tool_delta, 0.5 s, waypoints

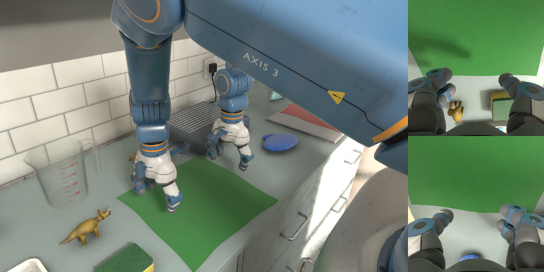R 75 436 684, 1 100 0, -72 1 69, 70, tips 0 -47 116, 15 46 118, -15 46 118. L -100 429 516, 0 100 0, 71 0 -71, 70, tips 0 47 116, 15 -45 117, -15 -45 117. Camera 508, 0 48 88, 100 -1 0

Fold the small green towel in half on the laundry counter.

R514498516499501516501t500500500i500500500m500500500 L503501523500500516501t500500500i500500500m500500500
